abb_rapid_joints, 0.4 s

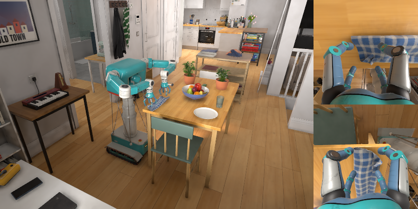R joints 78 51 -71 120 82 -88 -51, 390 -151 64, 4 0 -100, -72 69 -3, 75, tips 0 -45 123, 44 0 123, 0 44 123, -44 0 123. L joints 79 50 -72 120 -97 87 43, 389 146 63, 4 -1 -100, 73 -69 3, 75, tips 0 44 123, 44 0 123, 0 -44 123, -44 0 123. Torso joints 331. Base. Camera 1305 -1604 931, -45 77 -45, 87 50 -1
T_ROB_R: MoveAbsJ [78.0,50.5,-70.7,120.2,82.4,-88.5,-50.8], vmax, fine, tool0;
T_ROB_R: g_MoveTo 75.3;
T_ROB_R: Set_thumb [0.0,-44.6,123.3];
T_ROB_R: Set_index [44.2,0.0,123.1];
T_ROB_R: Set_middle [0.0,44.1,123.0];
T_ROB_R: Set_ring [-44.3,0.0,122.9];
T_ROB_L: MoveAbsJ [79.4,50.5,-72.4,120.2,-97.0,86.6,42.6], vmax, fine, tool0;
T_ROB_L: g_MoveTo 75.3;
T_ROB_L: Set_thumb [0.0,44.3,123.2];
T_ROB_L: Set_index [44.2,0.0,122.9];
T_ROB_L: Set_middle [0.0,-44.4,123.1];
T_ROB_L: Set_ring [-44.1,0.0,123.0];
Set_torso [330.8];
Set_base [0.0,0.0,0.0];

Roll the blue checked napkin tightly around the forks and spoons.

T_ROB_R: MoveAbsJ [77.7,49.9,-70.7,114.8,84.2,-88.2,-55.7], vmax, fine, tool0;
T_ROB_R: g_MoveTo 76.0;
T_ROB_R: Set_thumb [0.0,-44.3,123.0];
T_ROB_R: Set_index [44.8,0.0,123.0];
T_ROB_R: Set_middle [0.0,44.2,122.9];
T_ROB_R: Set_ring [-44.2,0.0,122.8];
T_ROB_L: MoveAbsJ [79.1,49.6,-72.4,115.0,-95.4,86.5,38.0], vmax, fine, tool0;
T_ROB_L: g_MoveTo 76.0;
T_ROB_L: Set_thumb [0.0,44.4,123.0];
T_ROB_L: Set_index [44.9,0.0,122.9];
T_ROB_L: Set_middle [0.0,-45.0,123.1];
T_ROB_L: Set_ring [-43.9,0.0,122.7];
